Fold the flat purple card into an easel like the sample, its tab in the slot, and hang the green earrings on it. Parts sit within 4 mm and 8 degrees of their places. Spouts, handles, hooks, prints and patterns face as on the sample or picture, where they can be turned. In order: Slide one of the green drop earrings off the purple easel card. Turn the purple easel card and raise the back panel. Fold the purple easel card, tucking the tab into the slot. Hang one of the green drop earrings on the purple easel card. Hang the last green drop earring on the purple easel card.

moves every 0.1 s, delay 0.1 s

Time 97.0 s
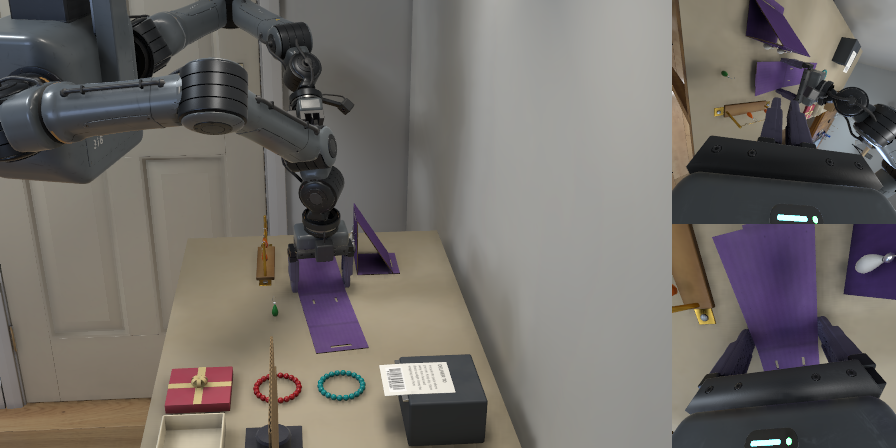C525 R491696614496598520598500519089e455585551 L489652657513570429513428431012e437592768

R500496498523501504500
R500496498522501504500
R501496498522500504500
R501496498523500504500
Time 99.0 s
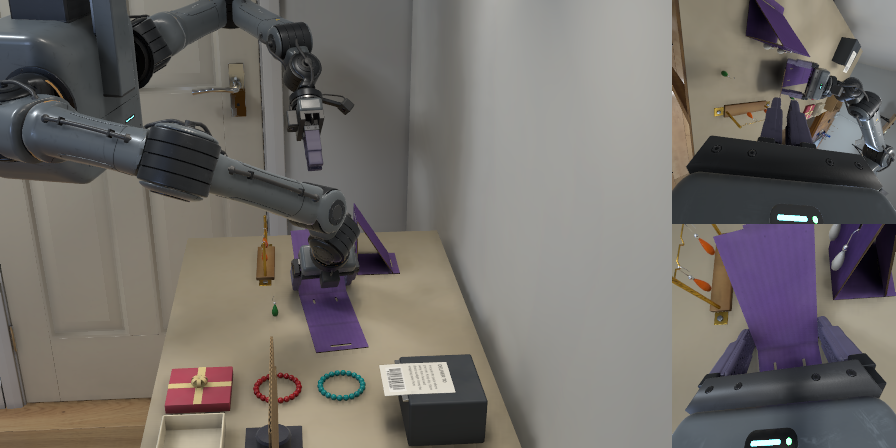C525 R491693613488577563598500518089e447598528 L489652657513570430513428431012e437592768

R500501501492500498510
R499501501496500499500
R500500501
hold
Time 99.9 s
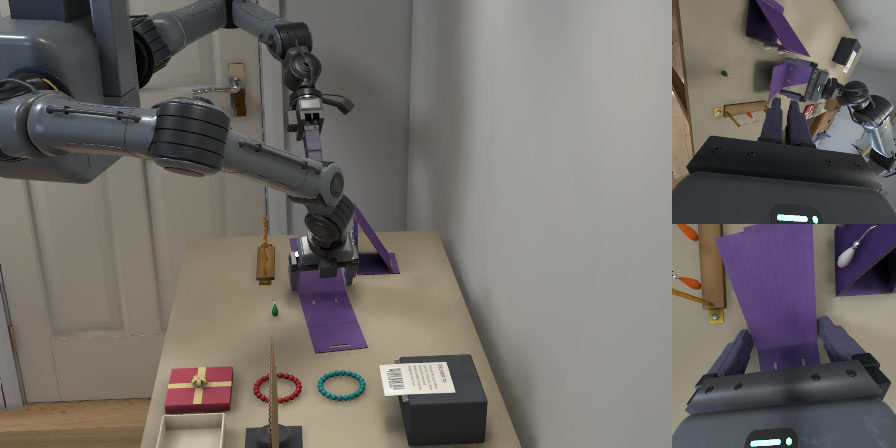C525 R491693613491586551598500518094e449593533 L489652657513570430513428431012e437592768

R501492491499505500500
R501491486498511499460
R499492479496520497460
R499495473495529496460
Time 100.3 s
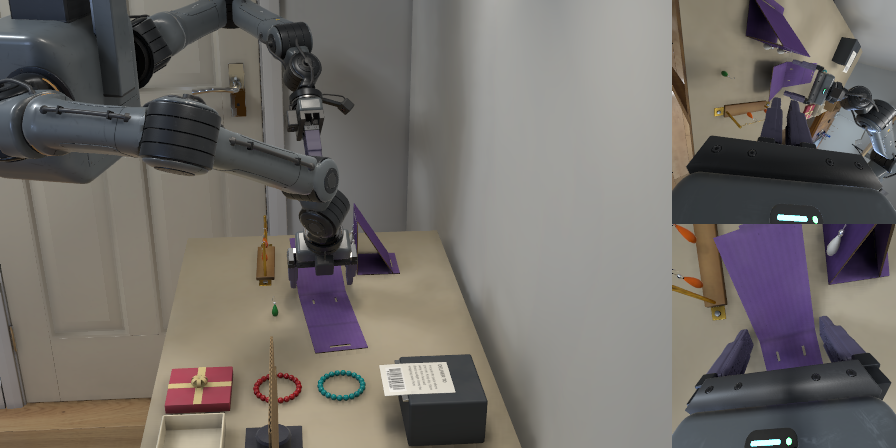C525 R492690609498587549600499506094e447591529 L489651657513570430513428431012e437592768

R498498468497536495500e474499466 L499504498
R498499466499541493460 L499509495
R498499466502542491460 L498517490
R498498466506541490460 L497524485
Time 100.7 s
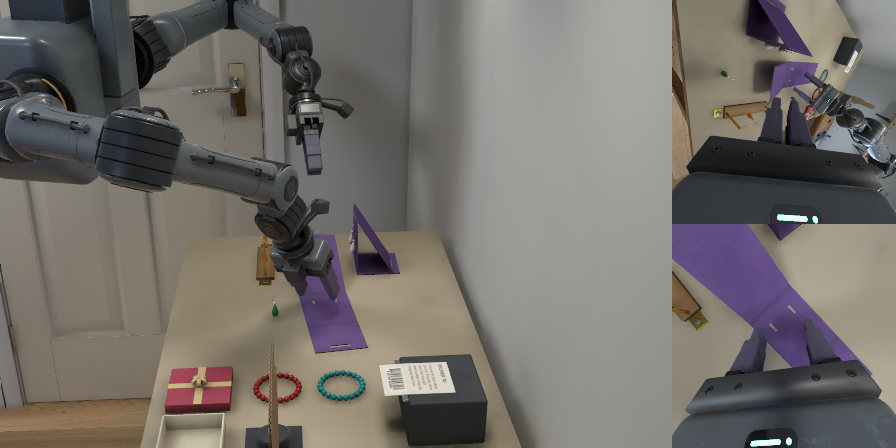C525 R491689595531587538587490452054e436591514 L488654655513570429513428432012e438592767

R497498465511540488460 L496532481e522507486
R498498465513538486464 L496537478e526509483
R497498468514533486500 L495535479
R498497474514527487500e468521482 L497528484
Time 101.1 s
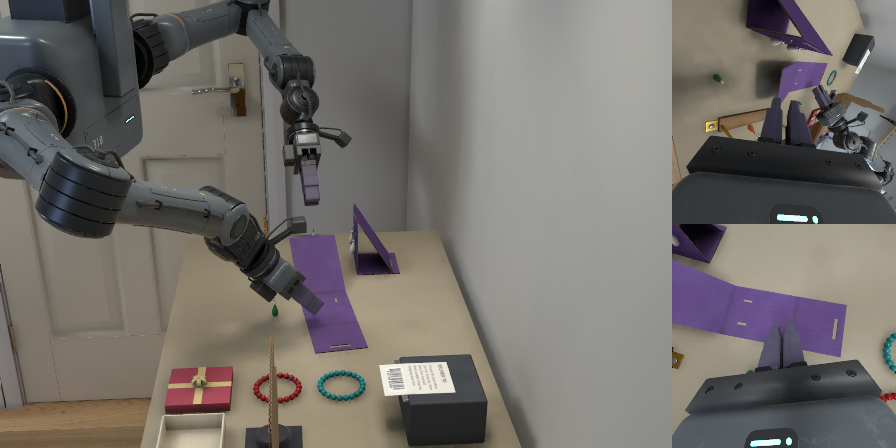C525 R490688580564573523543490410000e421600501 L487669646513570430513428431012e448594762

R498498480510519491500e477516489 L498519489
R500499488506511494500e484516494 L499511494
R501500495503505497500 L500505498
hold
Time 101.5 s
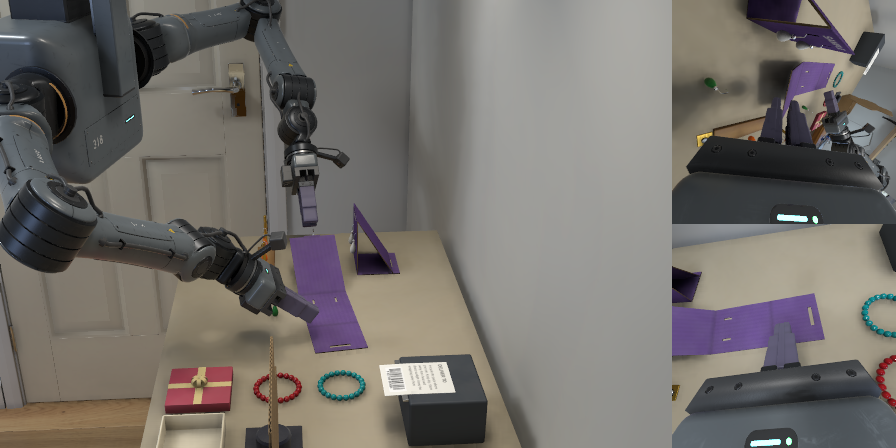C525 R489687572577562514518500402000e409609495 L486676642513570429513428432012e454596756

R501499500 L500500500
hold
hold
R501502500 L500501499
R502504500 L501502497500501500500
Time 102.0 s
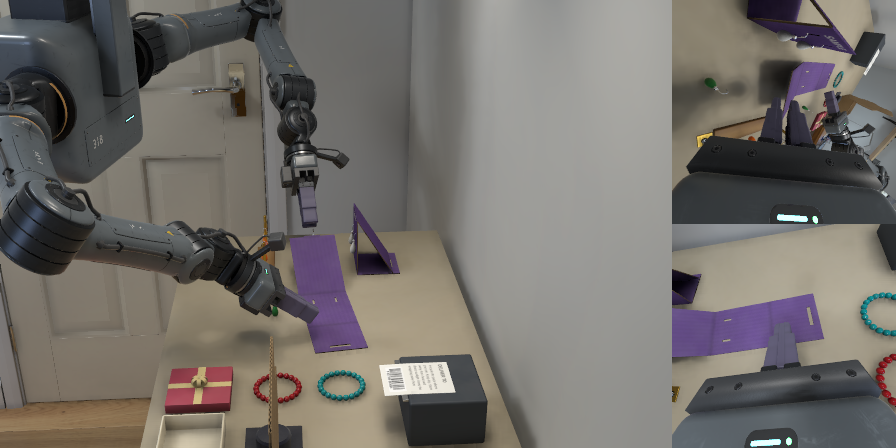C525 R489687572577562514518500402000e409609495 L486676642513570429513428432012e454596756

R503507500 L501504494
R504509499 L501505492
R504511499 L501506491
R504512499 L501507490501500500500
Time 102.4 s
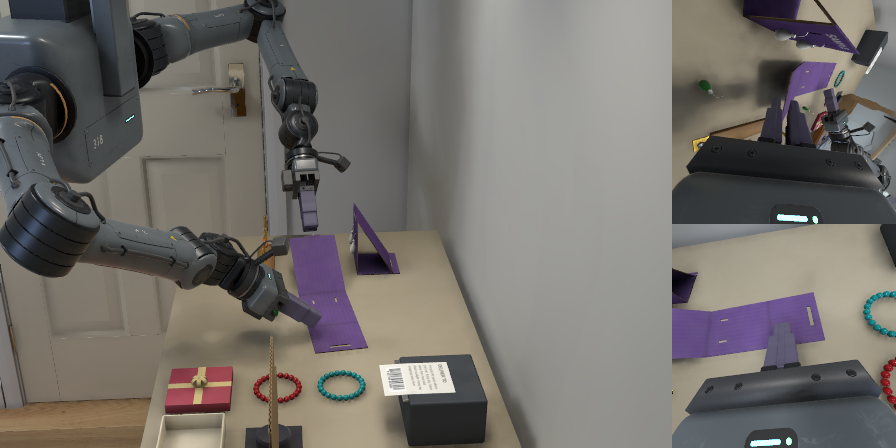C525 R491690572577562514518500402000e411610496 L486678640512570429512428431012e457597754

R503510499 L501506492
R501507500 L501504494
R500504500 L501503497
R499505500 L500502499500500500488
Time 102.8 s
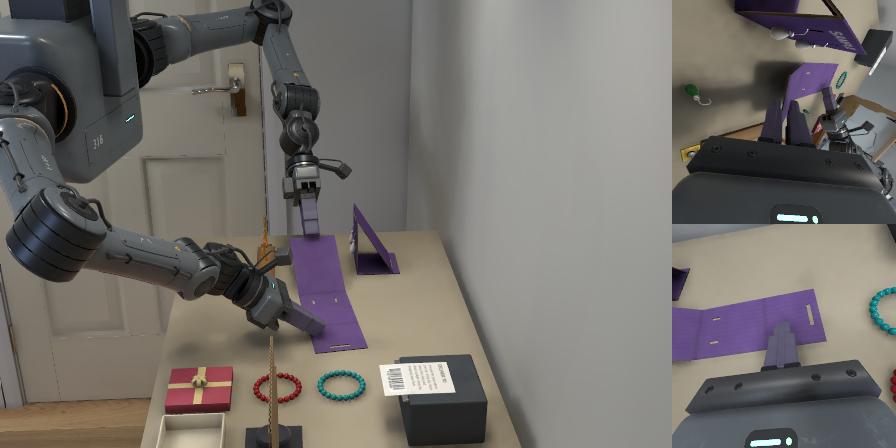C525 R492694572578561515518500402000e412612497 L487681636512570430512429431012e461598750

L500501500
hold
hold
hold
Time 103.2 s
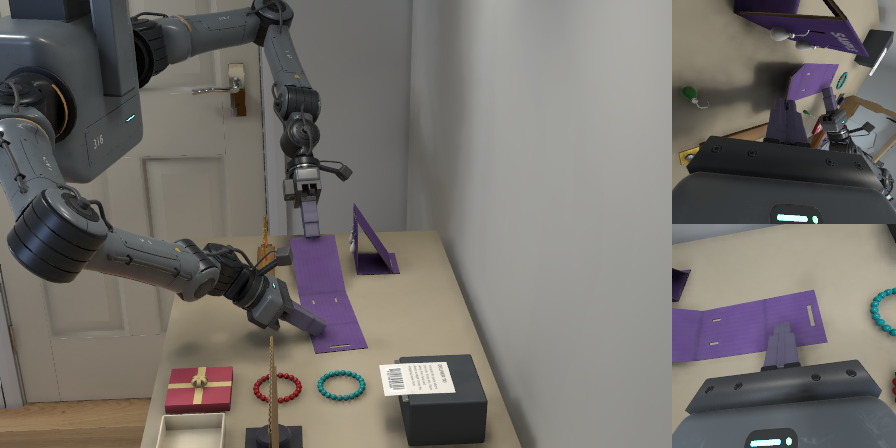C525 R492694572578561515518500402000e412612497 L487681636512570430512429431003e461598750

hold
hold
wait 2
L499501500503500501500
L499501500506500501500
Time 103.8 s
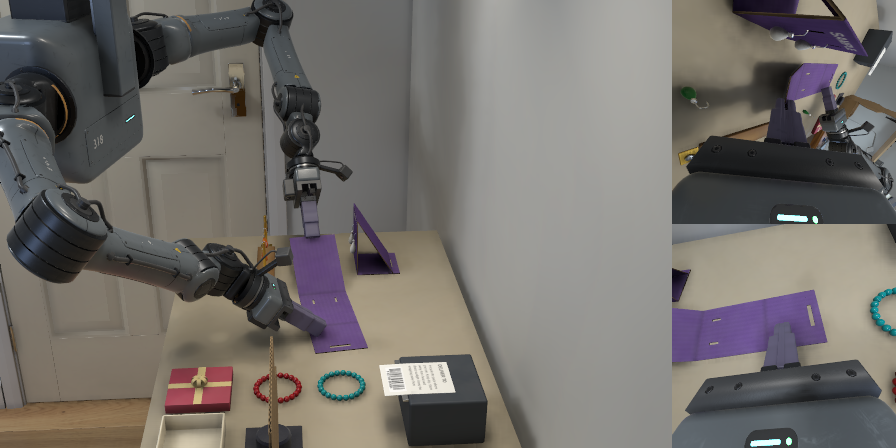C525 R492694572578561515518500402000e412612497 L487681636512570430512429431002e461598750

L499501500510500502500
L499501500515500503500
L499501500519500504500
L500501500522500504500e526470454
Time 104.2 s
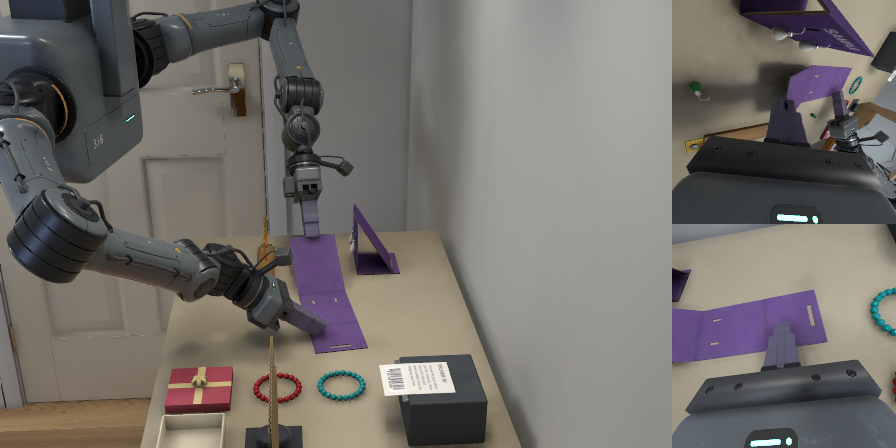C525 R492694572578561515518500402000e412612497 L487681636510581443514442420003e465594745

L500501500523500504500
L500501500524500504500
L499501500523500504500
L499501500523500504500
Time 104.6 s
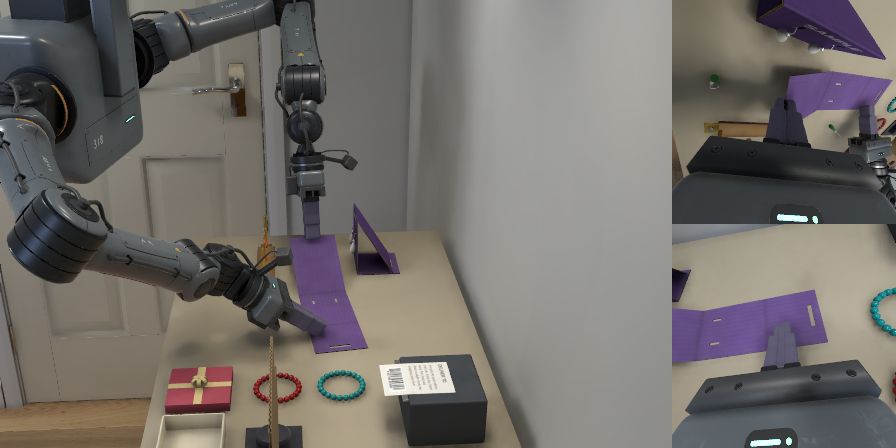C525 R492694572578561514518500402000e412612497 L487681636504597477517477404004e477579718

L499501501522500504500
L499500500520500503500
L499501500514500502500e501492460
L499501500507500501500
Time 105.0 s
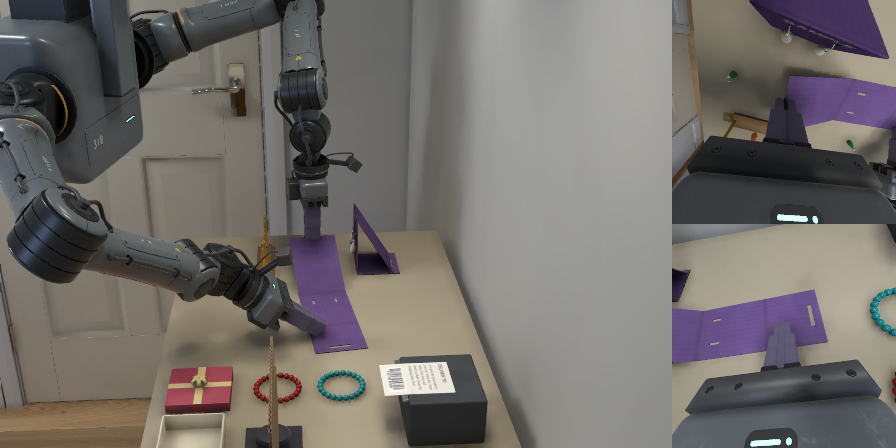C525 R492694572578561515518500402000e412613497 L487681636499600505517505402004e480575697

L499502500498500500500
L499502500489500499500
L499501499481500497500
L499500500479500497500
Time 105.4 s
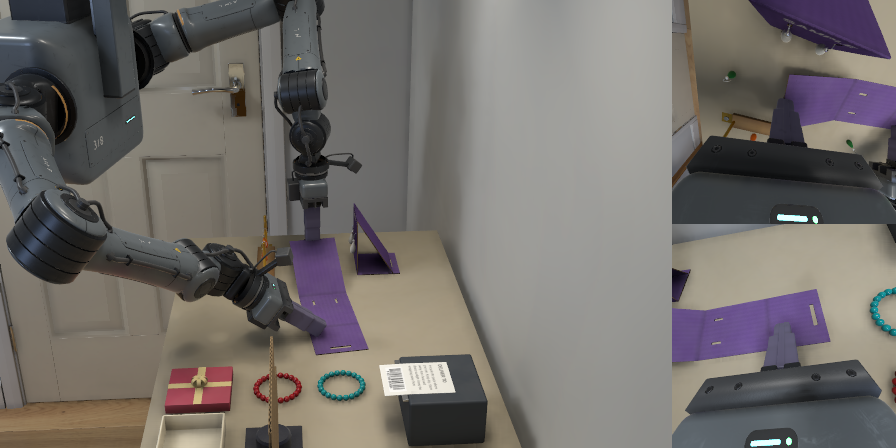C525 R492694572578561515518500402000e412613497 L487681636501600496517496402000e480575701

L499500501487500498500
hold
hold
hold
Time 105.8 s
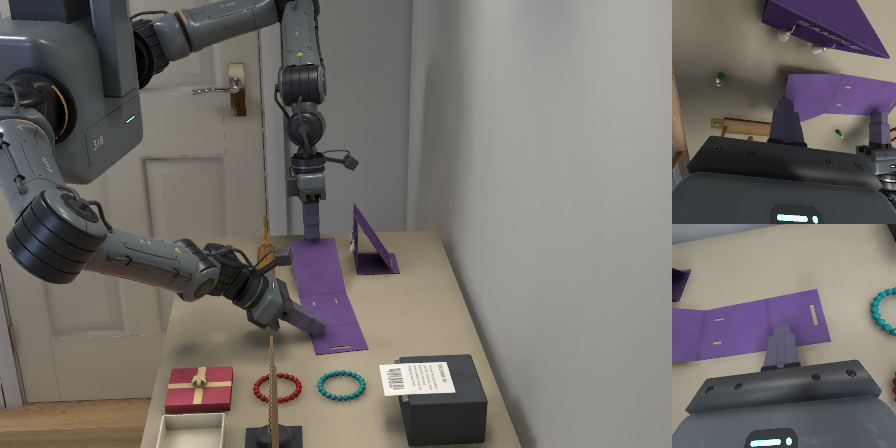C525 R492694572578561515518500402000e412613497 L487681636504598480517480404000e478579716

hold
R499500500500500500500
hold
hold
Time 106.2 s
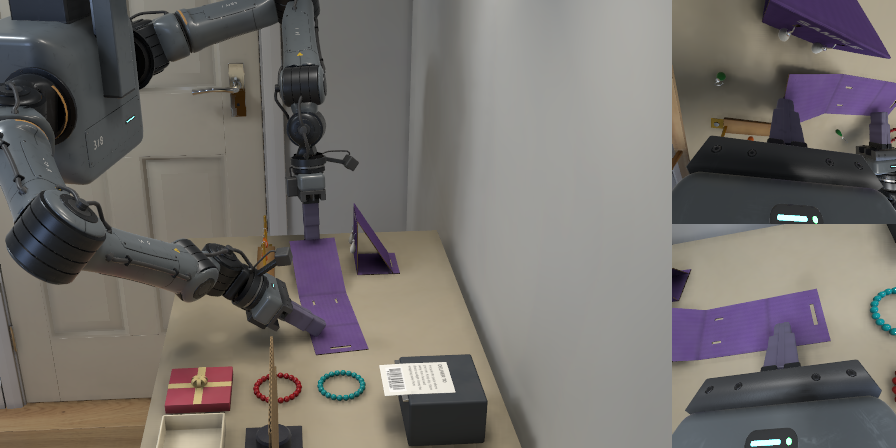C525 R492694572578561515518500402000e412613497 L487681636504598480517480404000e478579716

hold
hold
R500501500 L500499500500500500510
R500502500 L500497502499500500509
R500503500 L499496507497500499500
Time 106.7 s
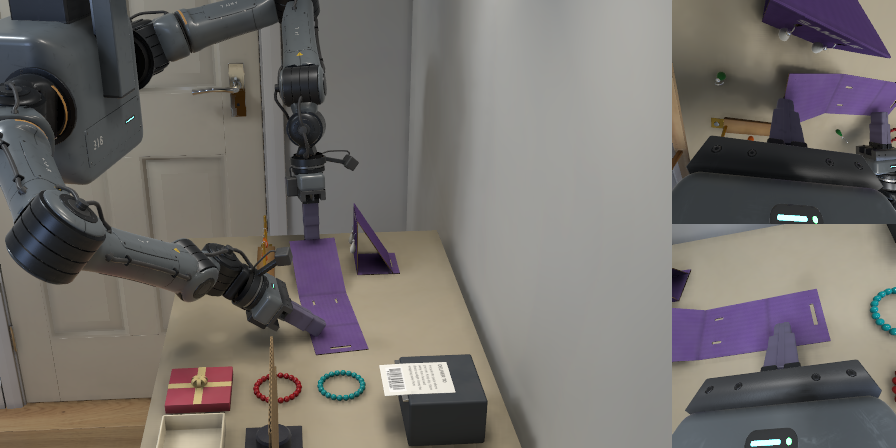C525 R492694572578561515518500402000e412613497 L487681636504598480517480404000e478579717

L498496511496500499500
R499504501 L498497516494500499500
L498498517493500499500
L497499514494500499500
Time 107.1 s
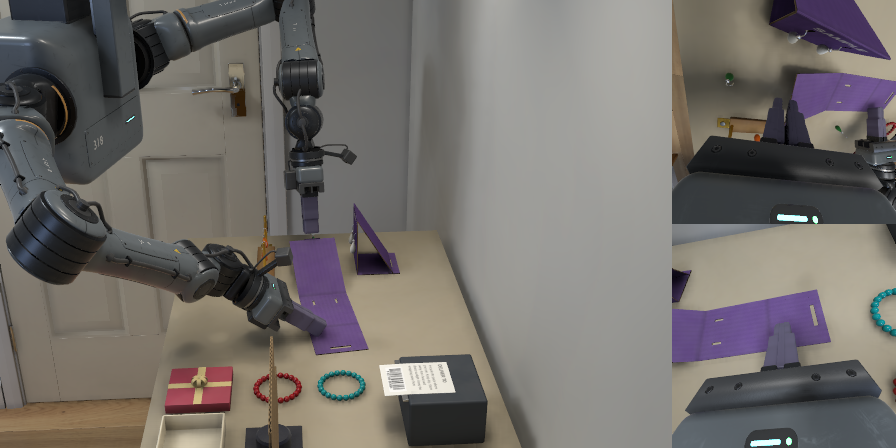C525 R492694572578560515518500402000e412613497 L486679641505596474517474405008e475580725

L498499509496500500500
L499500504498500500500
L500500502
hold
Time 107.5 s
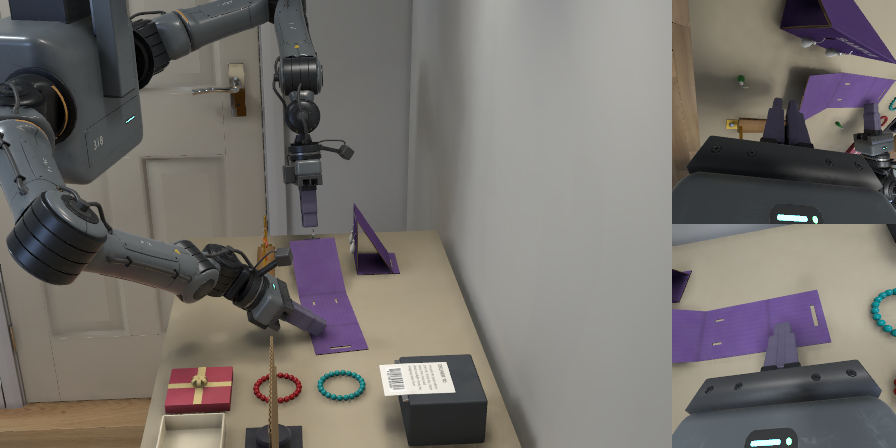C525 R493694572578560515518500402000e412613497 L486679645506595468516467407008e471582734

hold
L500500496499500500504
L501499491498500500500
L501500487497500500500
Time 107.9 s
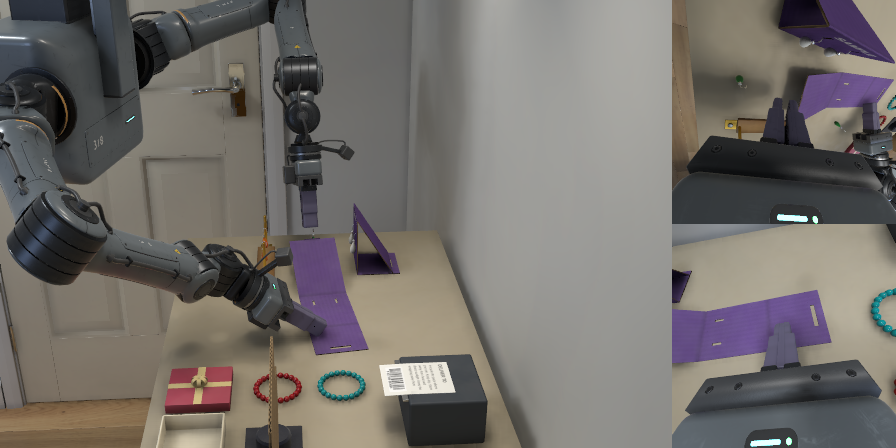C525 R493694572578560515518500402000e412613497 L486678643506594467517466407008e471582734

L501502485497500499500
L501505487497500499500
L501507490
R498505500 L500507494
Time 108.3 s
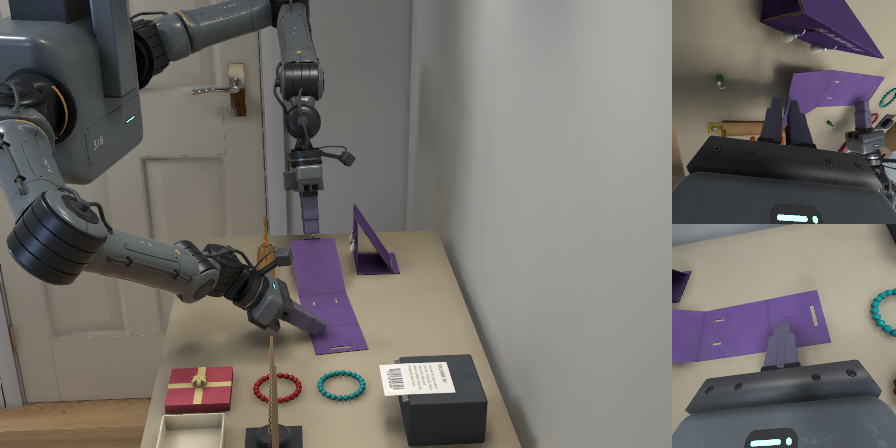C525 R493694572578560515518500402000e412613497 L487680638507593463516462409012e473584731

L500507497
L500505499e501498498
L500503500e501499497
Le500499500
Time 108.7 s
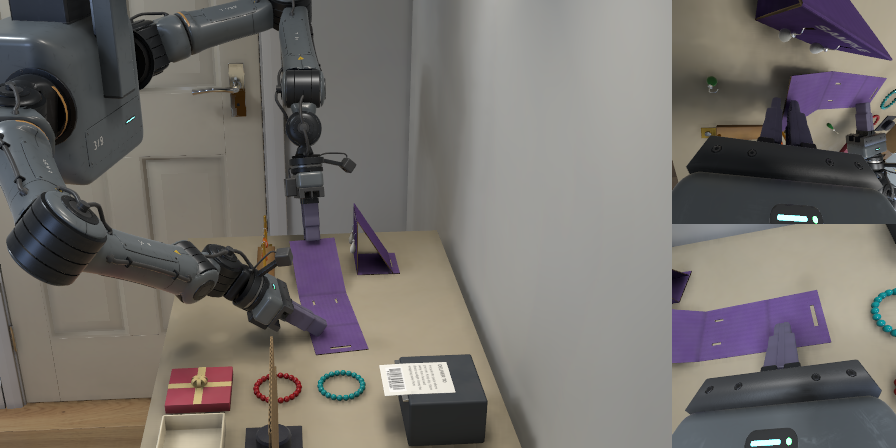C525 R493694572579560515518500402000e412613497 L487682637507593463516462409012e474585729

L499500500
hold
L499500500500500500488
hold
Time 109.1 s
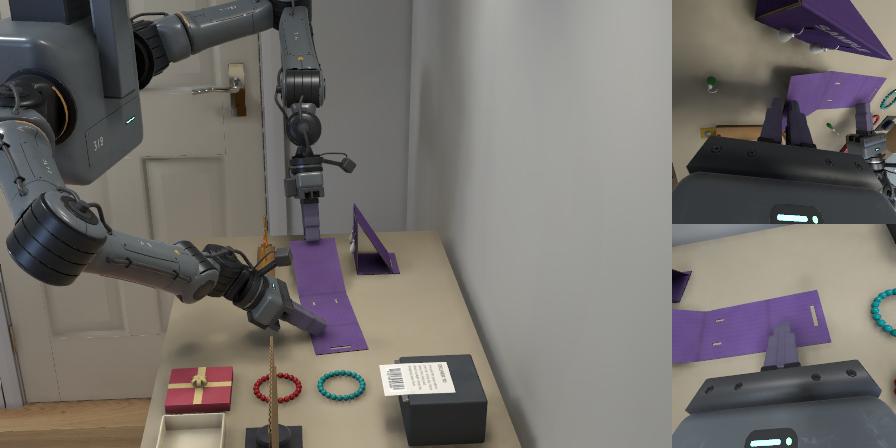C525 R492694572579560515518500402000e412613497 L487682636507593463516462409012e474585729

hold
hold
hold
hold
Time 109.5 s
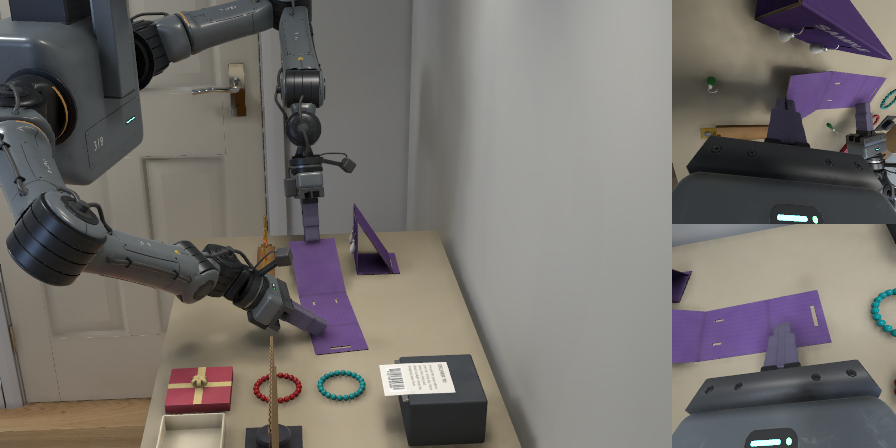C525 R493694572579560515518500402000e412613497 L487682637507593463516462409002e474585729

hold
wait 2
L499501500498500500500
L500500500496500500500
L500500500493500499500
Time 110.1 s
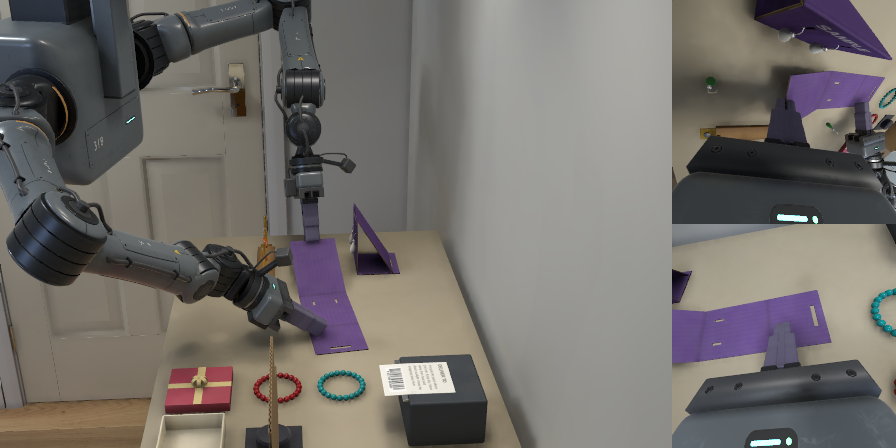C525 R493694572579560515518500402000e412613497 L487682637507592461516460410002e474585730

L499500500490500499500
L499501500489499499500
L499500500489499499500
L499500500491500499500
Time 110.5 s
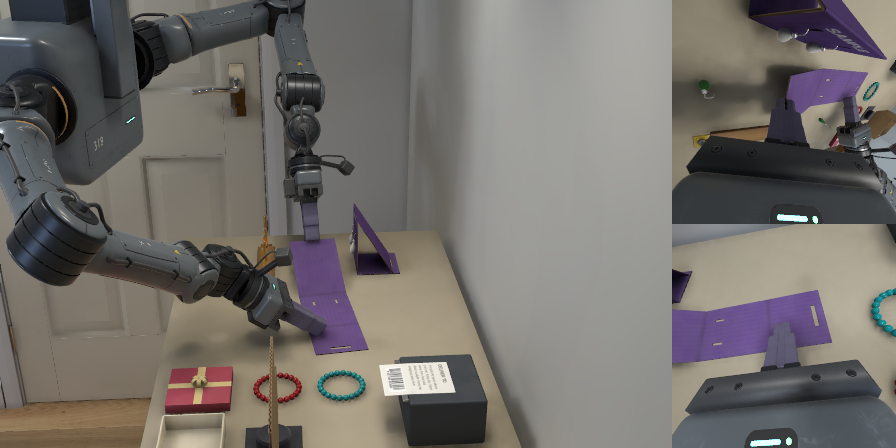C525 R492694572579560515518500402000e412613497 L487682636510584446515445418002e468592741

L499500500494500499510
L499500500497500500508
hold
hold
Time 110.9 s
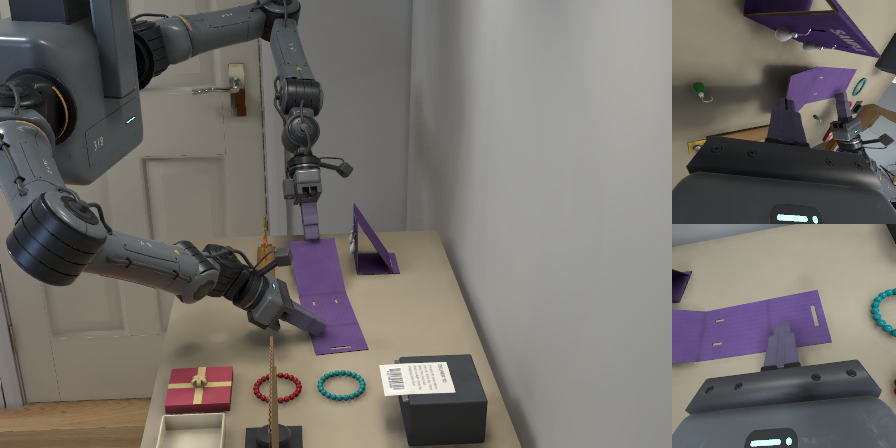C525 R493694572579560515518500402000e412613497 L487682636511580442514441421001e466594744

hold
hold
L500500501
L500500501502500500500
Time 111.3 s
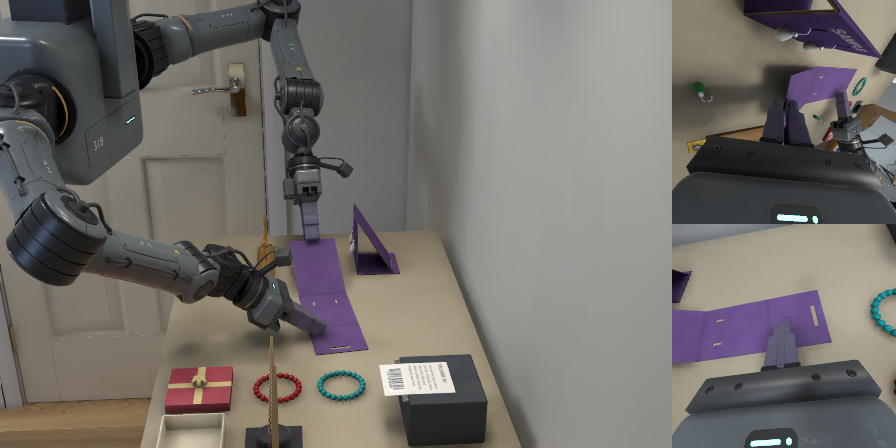C525 R493694572579560515518500402000e412613497 L487682636511580442514441421009e466594744

L500499502504500501500
L499497503506500501500
L498496505509500502500
L497496509512500502500
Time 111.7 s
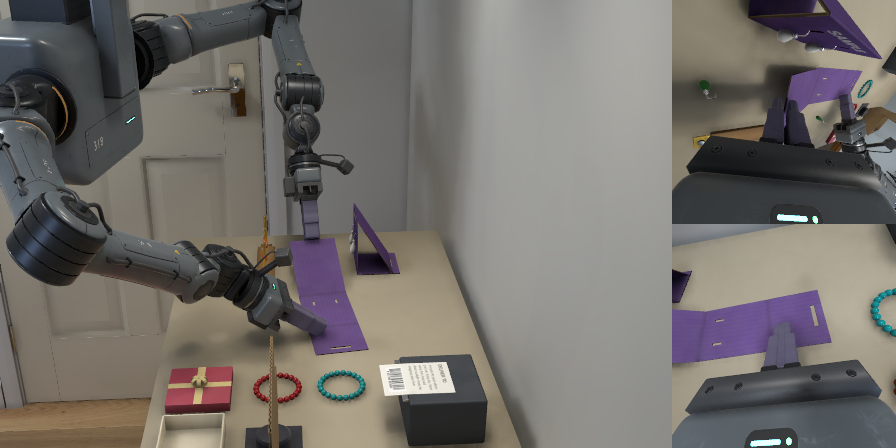C525 R493694572579560515518500402000e412613497 L487681637510585447515447417009e467592742

L498496513513500502500
L497498515511500502500
L497499514509500502500e503486491
L497500511507500501500
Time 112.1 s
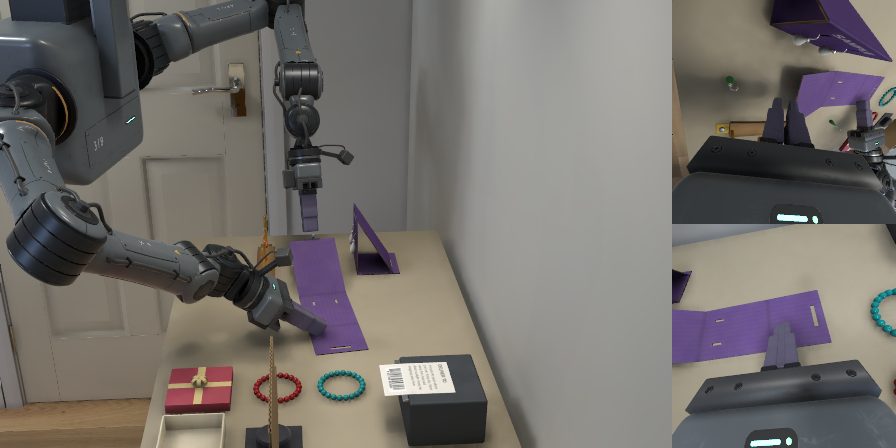C525 R493694572579560515518500402000e412613497 L486680643507592463516462409009e470585736

L499500507504500501500
L499501504502500501500
hold
hold
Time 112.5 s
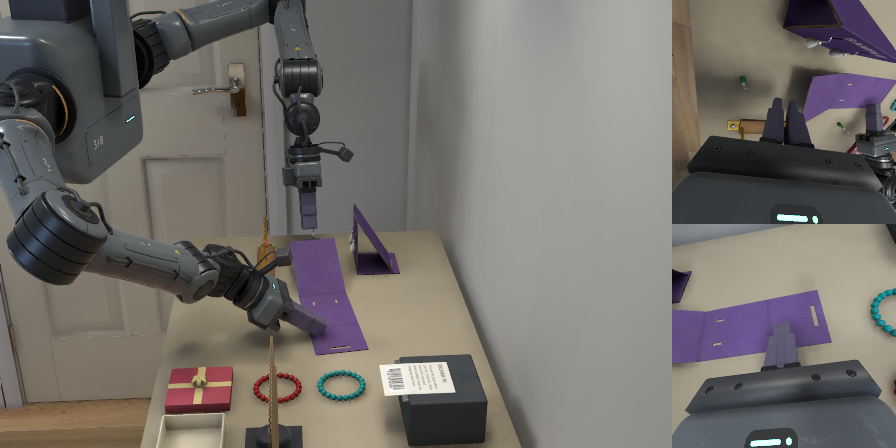C525 R493694572579560515518500402000e412613497 L485680646506594468517467407009e470582734

L500499495499500500503
L500498490498500499500
L501498487497500499500
L501499485497500500500
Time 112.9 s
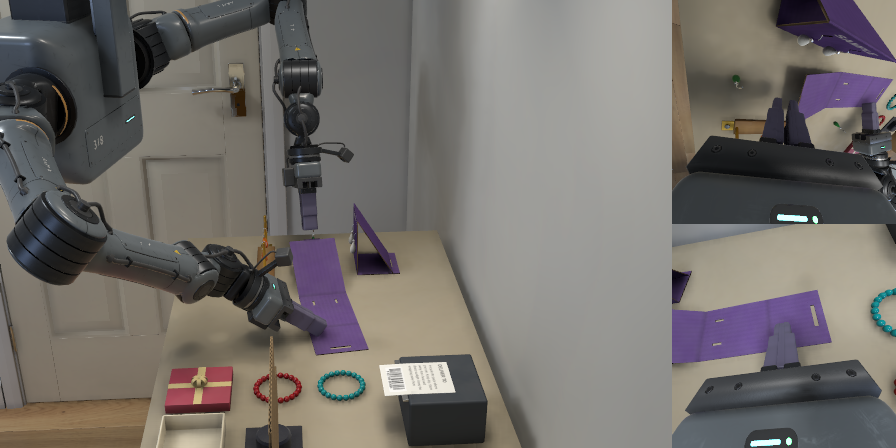C525 R493694572579560515518500402000e412613497 L486679642507594465516465408012e471583733

L501503486497500500500
L501506489
L501507494
L500506497
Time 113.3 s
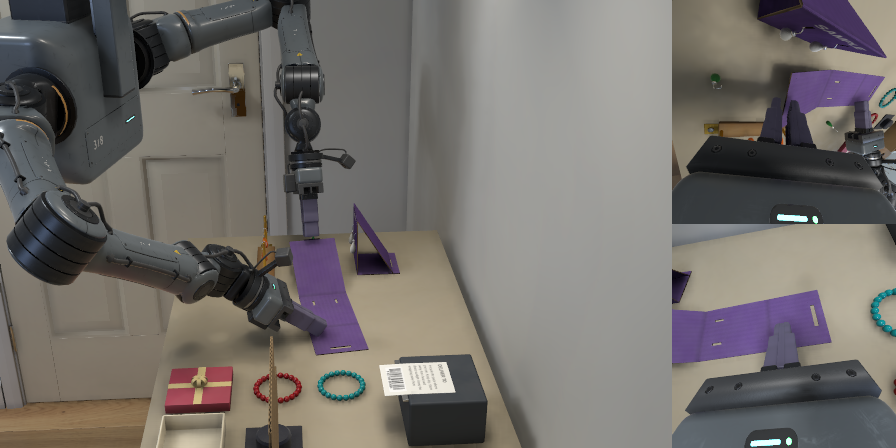C525 R493694572579560515518500402000e412613497 L486681637507593463516462409012e473584730

L499505499
L500503500
hold
hold
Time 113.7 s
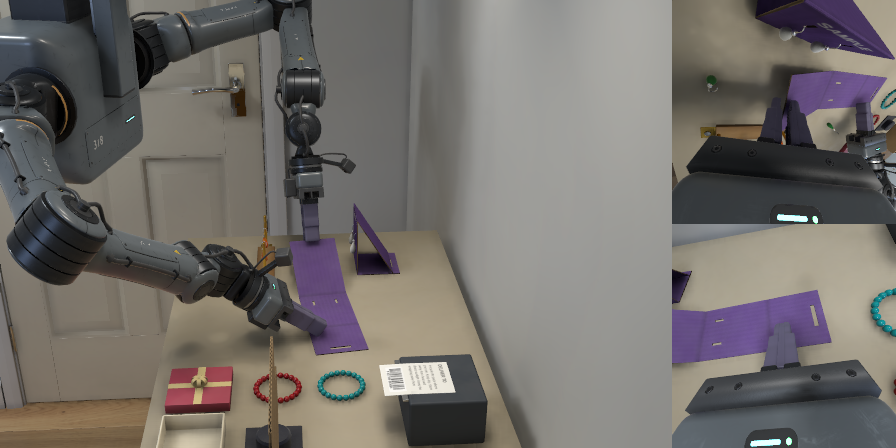C525 R493694572579560515518500402000e412613497 L487682637507593463516462409012e474585729

L499500500500500500488
hold
hold
hold
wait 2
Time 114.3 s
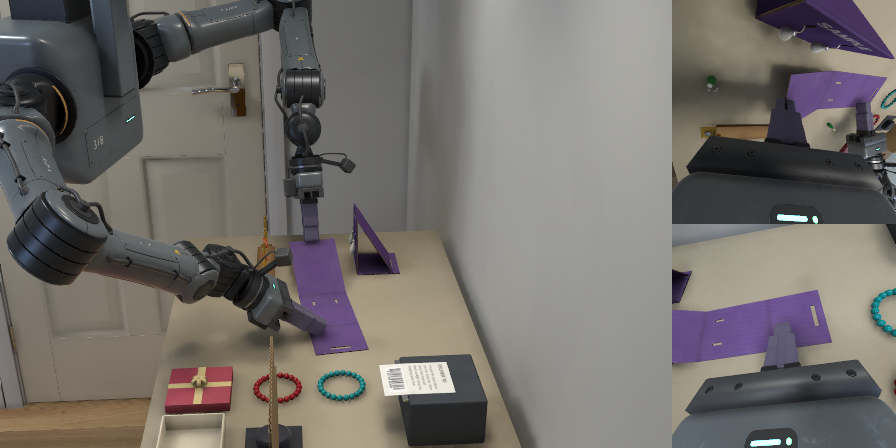C525 R493694572579560515518500402000e412613497 L487682637507593463516462409001e474585729

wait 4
L500501500499500500500
L500501500497500500500
L499501500495499499500
L499501500490499499500
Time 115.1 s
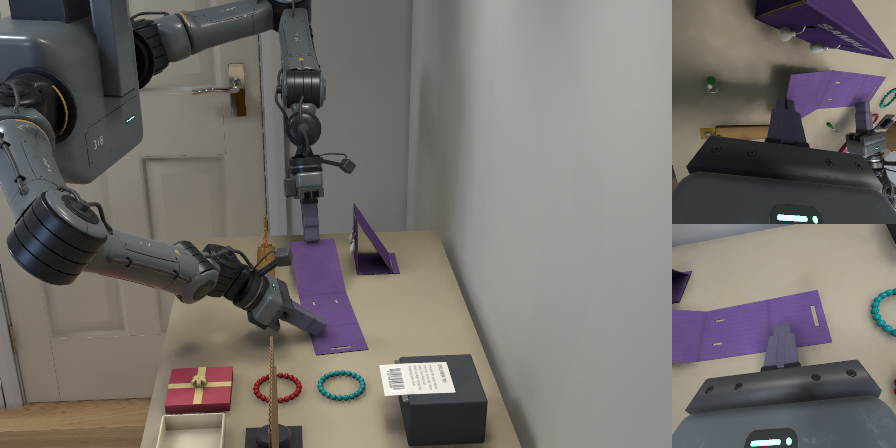C525 R493694572579560515518500402000e412613497 L487682637507591460516459410001e473587732

L499500499486500498500
L499500500484500498500
L499500500485500498500
L499500500489499498500e486511520
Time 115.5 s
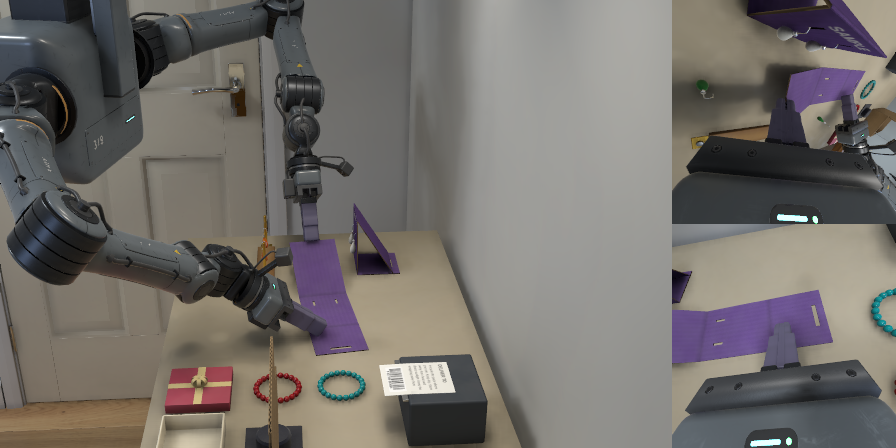C525 R493694572579560515518500402000e412613497 L487682636510583444514444419001e467593742

L500500501493499499510
L500499501496500500508
L500500501
hold
